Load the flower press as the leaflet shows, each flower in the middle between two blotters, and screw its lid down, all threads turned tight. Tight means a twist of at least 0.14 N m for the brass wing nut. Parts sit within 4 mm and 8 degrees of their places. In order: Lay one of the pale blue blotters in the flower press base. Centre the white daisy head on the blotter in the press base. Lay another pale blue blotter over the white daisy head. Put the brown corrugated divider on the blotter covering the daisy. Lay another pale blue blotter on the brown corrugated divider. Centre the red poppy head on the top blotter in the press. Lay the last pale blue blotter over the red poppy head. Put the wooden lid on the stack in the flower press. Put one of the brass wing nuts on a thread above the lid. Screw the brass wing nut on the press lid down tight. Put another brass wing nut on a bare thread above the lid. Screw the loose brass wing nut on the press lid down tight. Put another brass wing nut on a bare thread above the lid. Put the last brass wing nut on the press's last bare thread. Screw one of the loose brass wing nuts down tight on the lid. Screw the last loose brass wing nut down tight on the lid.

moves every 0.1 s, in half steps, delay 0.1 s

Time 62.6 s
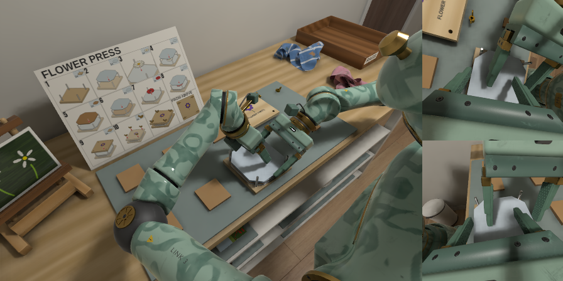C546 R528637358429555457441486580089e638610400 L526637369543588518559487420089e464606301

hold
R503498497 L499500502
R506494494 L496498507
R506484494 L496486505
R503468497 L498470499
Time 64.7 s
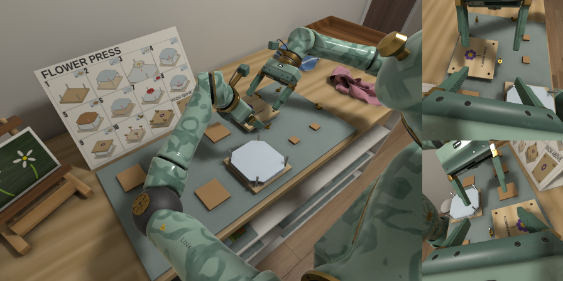C546 R532624411441561446440512579104e628598406 L524625398550574545557512418102e472607309

R482498572494500492500 L520496558516500496500
R479500546495500490500 L523496549518500497500
R475506513497500491500 L524502537515500498500
R474514490499502491500 L525508527513500498500
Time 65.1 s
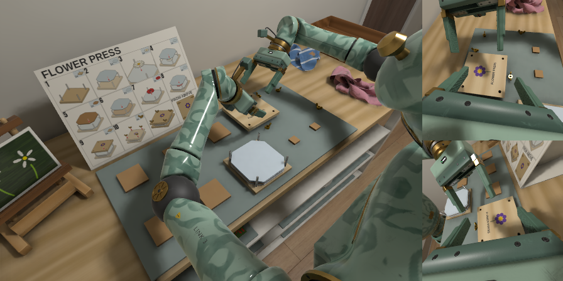C546 R528624427445561442440520578104e610592407 L527624411552567553556520420102e479607314

R481522486498502493500 L521512515
R492522493499500497500 L511516505504498499500
R497516497 L504510501
hold
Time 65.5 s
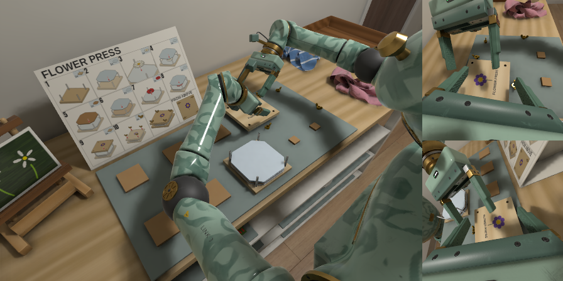C546 R524628425448562441442524578104e605593406 L531627415553563557557524421102e483610316

hold
hold
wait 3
R501512503 L499510497
R500528506 L497524497
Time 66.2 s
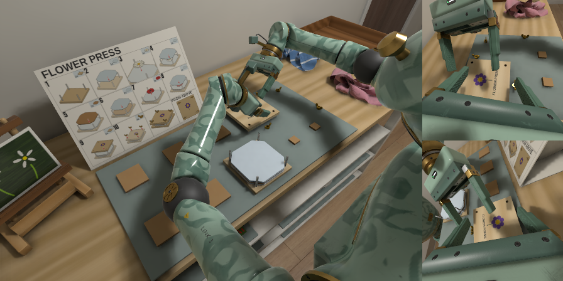C546 R524629425448562442442524578104e605594406 L531628415553563558557524422102e483611316

R500544506500502500500 L497540497e509528490
R501548504 L497546497
R499540502 L501540498
R500530500 L501528498
